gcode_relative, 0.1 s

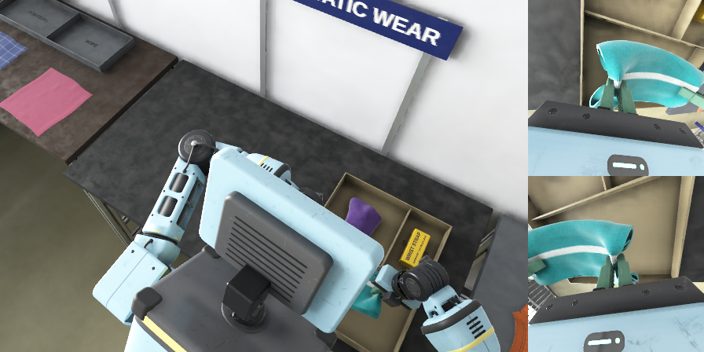R 423 -205 120, -2 27 -96, 6 -96 -27, 8. L 419 -13 124, 2 -28 -96, 6 -96 28, 9. Base. Camera 2 -144 1184, 42 31 -85, 60 -80 0

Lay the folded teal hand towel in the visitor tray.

T1 G91 G1 X-3.8 Y-7.2 Z-15.3 A0.2 B0.0 C0.0 S5.2
T2 G91 G1 X-3.1 Y-6.1 Z-15.5 A0.0 B0.0 C0.0 S4.3
